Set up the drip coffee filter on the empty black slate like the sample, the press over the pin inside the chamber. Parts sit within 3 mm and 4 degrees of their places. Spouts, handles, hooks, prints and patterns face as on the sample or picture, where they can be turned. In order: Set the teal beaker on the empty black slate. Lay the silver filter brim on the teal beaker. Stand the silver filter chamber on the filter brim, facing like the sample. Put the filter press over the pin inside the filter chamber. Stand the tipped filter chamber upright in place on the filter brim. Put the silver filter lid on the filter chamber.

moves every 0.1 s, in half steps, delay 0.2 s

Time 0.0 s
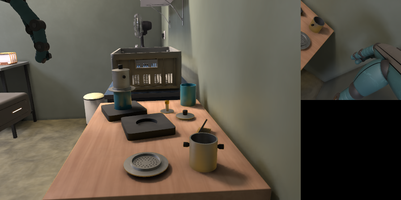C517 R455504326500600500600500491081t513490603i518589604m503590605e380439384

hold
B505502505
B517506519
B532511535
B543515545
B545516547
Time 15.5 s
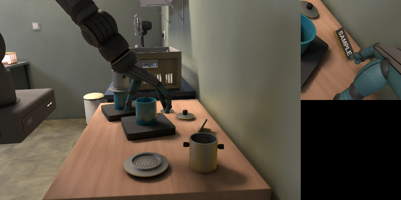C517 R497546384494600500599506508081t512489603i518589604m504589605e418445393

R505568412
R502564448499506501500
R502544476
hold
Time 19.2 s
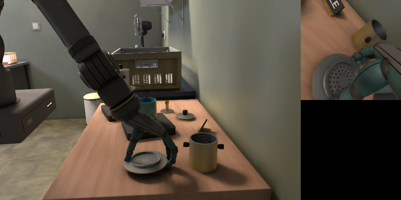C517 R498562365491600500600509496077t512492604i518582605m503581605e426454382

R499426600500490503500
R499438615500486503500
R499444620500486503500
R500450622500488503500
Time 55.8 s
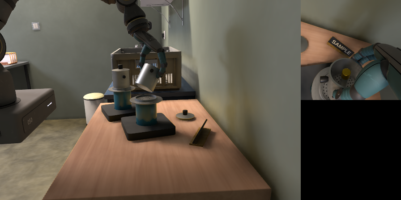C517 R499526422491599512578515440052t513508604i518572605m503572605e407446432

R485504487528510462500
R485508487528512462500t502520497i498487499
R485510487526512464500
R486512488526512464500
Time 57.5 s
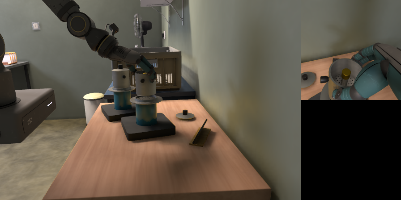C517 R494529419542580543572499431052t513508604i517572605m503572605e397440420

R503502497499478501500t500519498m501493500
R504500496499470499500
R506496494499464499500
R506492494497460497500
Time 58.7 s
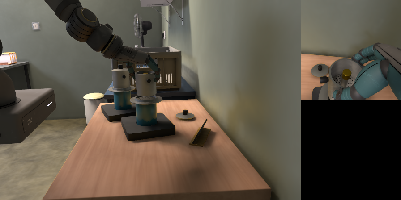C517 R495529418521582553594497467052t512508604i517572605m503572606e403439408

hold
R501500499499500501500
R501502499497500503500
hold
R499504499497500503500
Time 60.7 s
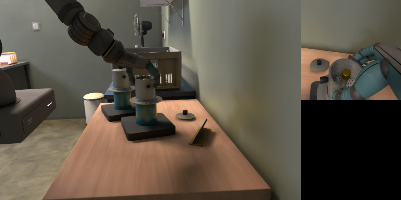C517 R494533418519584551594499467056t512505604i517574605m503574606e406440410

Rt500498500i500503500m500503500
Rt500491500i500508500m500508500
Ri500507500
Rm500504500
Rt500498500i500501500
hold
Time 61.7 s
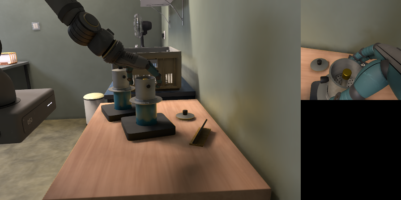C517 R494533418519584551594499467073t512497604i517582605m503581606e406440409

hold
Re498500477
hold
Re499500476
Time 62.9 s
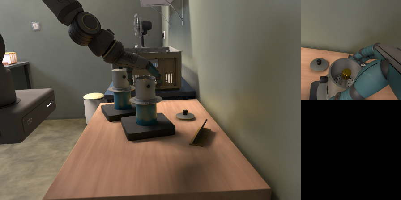C517 R494533418519584551594499466072t512497604i517582605m503581606e405440399

Re499504465
R500494500
R500478500e484500471
R501462501e471498475
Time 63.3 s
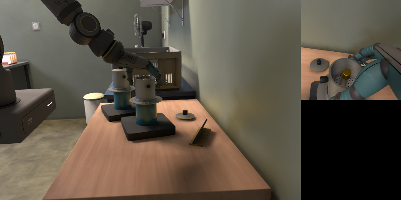C517 R494533418519584551594499466072t512497604i517582605m503581606e405440394

R503452500499506501500
R506450500497512503500
R506456503493524504500
R506466506490534507500
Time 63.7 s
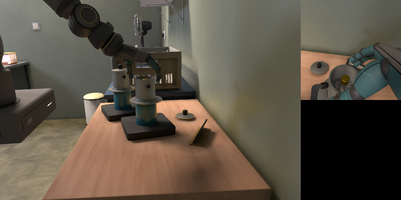C517 R495526418520584550593499464072t512497604i517582605m503581606e400439392

R507476510489540508500
R507482510489542508500e492496555
R507486507490536507500
R507486502491528503500
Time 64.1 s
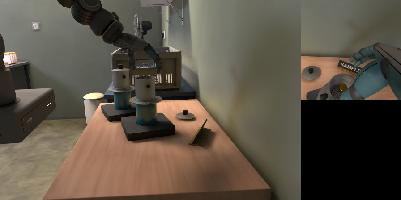C517 R496522419525588540585501447072t512497604i517582605m503581606e397437404

R506486503496518501500
hold
hold
R501500499
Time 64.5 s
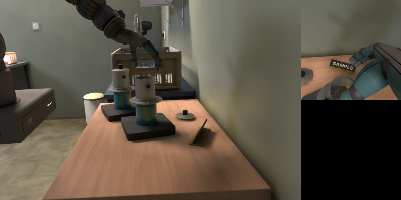C517 R496520419528590534577500436072t512497604i517582605m503581606e396438405

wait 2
Rm500499499
Rt501498500i499502500m500485497
Rt500496499i497505499m501465483
Rt501494499i496506499m501461468
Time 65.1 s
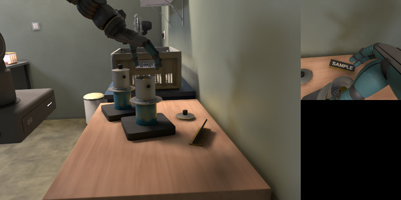C517 R496520419528590534577500436072t512497604i517582605m503580605e396438405

Rt500494499i496505499m501471465
Rm501487473
hold
Rm501499494
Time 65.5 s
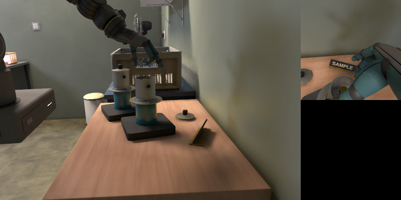C517 R496520419528590534577500436061t513490603i513589604m504539572e396438405

Rt500501500i500499500
R510500504497498503500t500506501i500494501
R525498515491496505500t500511501i500489501m500500499
R550498532483492508500t500515501i500489500
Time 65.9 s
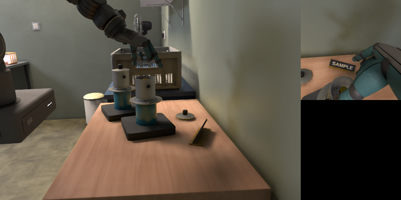C517 R496520419528590534577500436059t513490603i513587605m505537563e397438406

R577502551476486512500t500514500
R589524564471484516500t500513500i500492499
R592552567471482519500t500513500i500489500e598566605
R582580562471482519500t500512500i500488500e596582602
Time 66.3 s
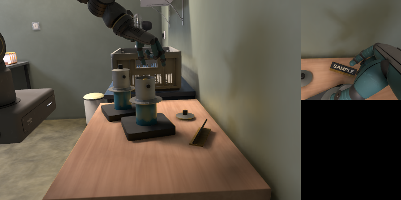C517 R505519424522594526580497440037t513506604i513574605m505537562e404442421

R571600554474484516500t500501500i500499500e586594598
R563612545476486515500t500505499i500495499m500500499e576604588
R557616539477486514500t500499500i500497500m499500500e569614581
R550612535480488511500t500503500i500495500m500500501e560616568
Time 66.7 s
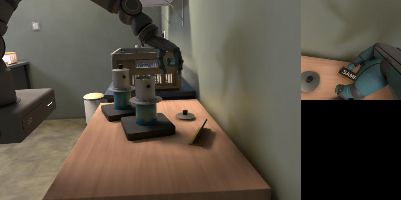C517 R517532434510599512585497448023t513515604i513565605m505537562e419456437

R543608531483488508500t500501500i500499500m500500501e548614556
R531594523489492505500t501509499i501492499m500500499e535594539
R518576513t500502500i500498500m500501500
R508550506t500504500i500496500m500500499
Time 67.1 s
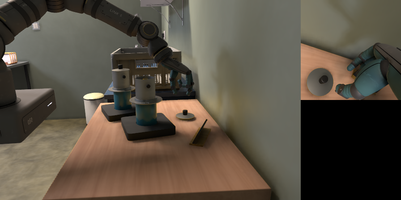C517 R525550439503600501589498454018t513518604i513561605m505536563e428474447

R503528500t499498501i499502501m500500501
R501510499
hold
Rt500499500
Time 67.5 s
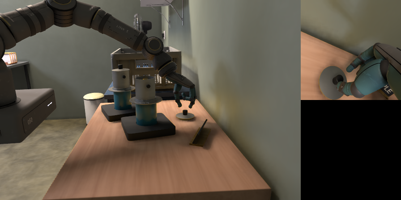C517 R527558441502600499589498455014t513521604i513558605m505536562e430479448

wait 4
R500498497
hold
hold
hold
R499508499
R499516499
R499524499
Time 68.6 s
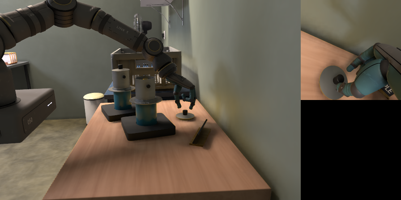C517 R527558440502600499589498455016t513519605i512559606m505536563e430479448

R501524499
R501518499
hold
hold
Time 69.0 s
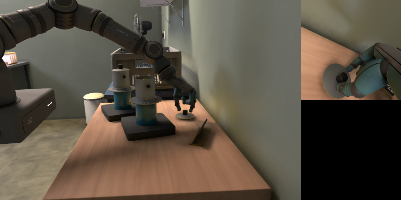C517 R527562440502600499589498455016t513519605i512559606m505536563e431481449

Rt500504500i500495500
Rt500506500i500493500
Ri501493500
Rt500505500i501492500
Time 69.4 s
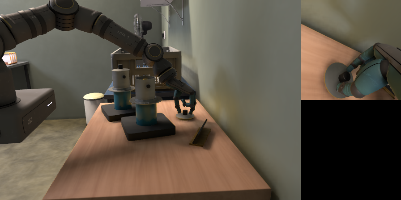C517 R527563440502600499589498455014t513521605i512557606m505536563e431481449

Rt500505500i501493500
Rt500501500
Rt501505499i501494498m500500499
Rt501509497i502491496m500500497
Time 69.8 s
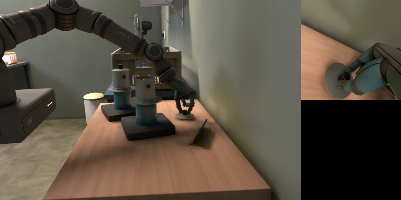C517 R527563440502600499589498455006t513525605i513551607m505537563e431481449

Rt501510497
Rt501512497i501490497m500500497
Rt501511497m500500497
hold
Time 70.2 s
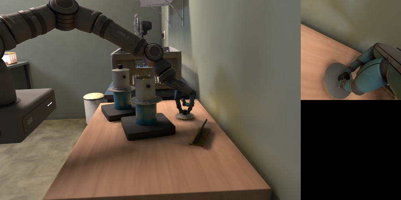C517 R527563440502600499589498455005t513526605i514550606m505537560e431481449

hold
R499478499i502489496m500500497
R499456499
R497420497
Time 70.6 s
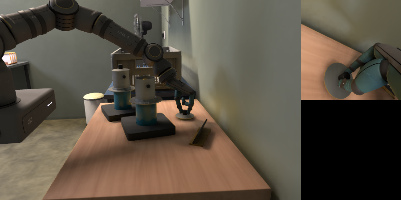C517 R527563440502600499589498455005t513526605i513550606m505537558e431481449

R493396493m500500498
R486376488
R478368483
R465370472499496501500m500501498
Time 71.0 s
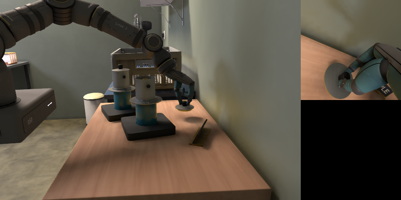C517 R526550440503600499589497455005t513526605i513550606m505537555e427473447

R451376464499492501500
R434392452499488501500e427404451
R419408442500484500500
R405428433500482500500
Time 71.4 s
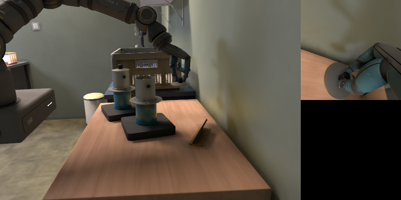C517 R520530436503600499590497457005t513526605i513550606m505538553e417459443

R397448427500480500500
R398472429499482501500
R408494436500486503500
R434516455
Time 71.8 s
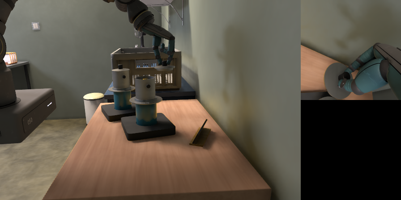C517 R505517425504600499594496466005t513526605i513550606m505538553e402444430

R461528474500496503500
R483526488
hold
hold
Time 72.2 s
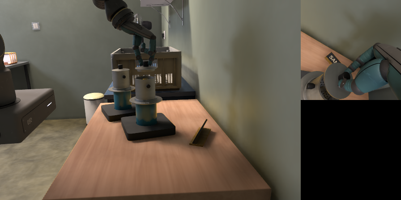C517 R495520418503600499596497471005t513526605i513550606m505538553e397441424

hold
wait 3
R501506499
R503512497
R503518497
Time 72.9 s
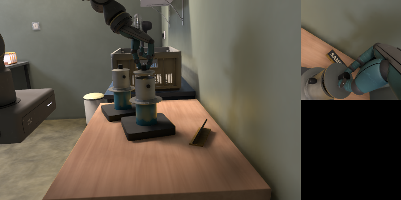C517 R495521418503600499596497471005t513526605i513550606m505538553e397441424

R503518497
R501516499
R501512499
hold
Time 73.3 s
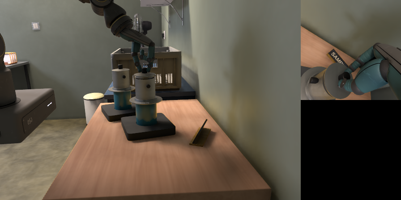C517 R495524418503600499596497471005t513526605i513550606m505538553e398442425

hold
hold
R500500500
hold
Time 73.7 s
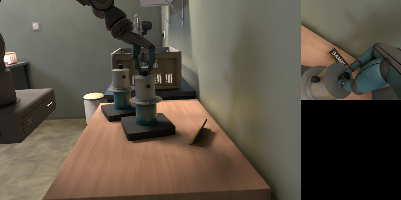C517 R495525418503600499596497471005t513526605i513550606m505538553e399442426

hold
Rt501505499i501495499
Rt501500500i500499500
Rt500499500i500501500
Rt500498500i500501500
Rt500498500i500502500
Rt500497500i500503500
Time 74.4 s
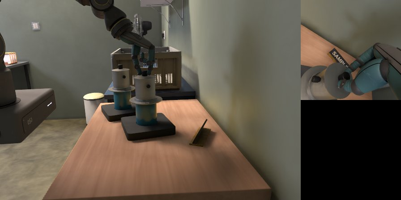C517 R495525418503600499596497471008t513524605i513551606m505538552e399442426

Rt500495500i500506499m500499504
Rt499498500i499505499
Rm500499507
Rm500499504
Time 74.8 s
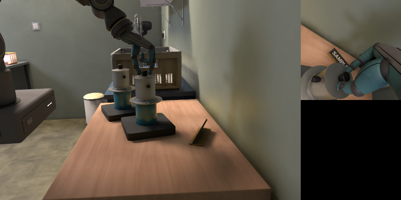C517 R495525418503600499596497471014t513520605i513556606m505537555e399442426

R501490499m500499503
R501474499m500500503
R511452497t500496500i500504500m500500502
R528430498t500490500i500510500m500500502
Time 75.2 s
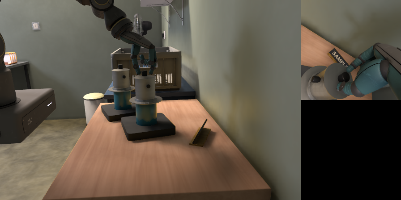C517 R495523418503600499596497471014t512521605i512558605m505536560e398442425

R548418495m500501501
R564416494m500501501
R565426493
R557442493
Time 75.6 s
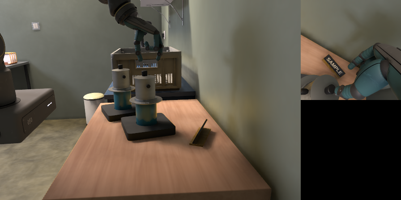C517 R501512418503600499596497471027t512512605i512567605m505536562e399441423

R540460495
hold
R510490499
hold
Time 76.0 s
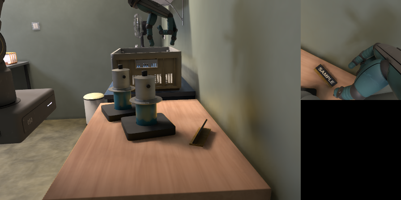C517 R508504417503600499596497471029t512511605i512568605m505537562e404443424

hold
hold
hold
hold
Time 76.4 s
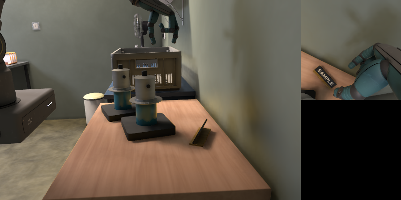C517 R509504417503600499596497471029t512511605i512568605m505537562e405443424

hold
hold
hold
hold
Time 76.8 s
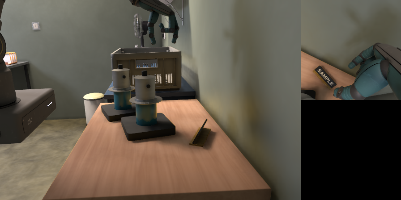C517 R509504417503600499596497471029t512511605i512568605m505537562e405443424

done
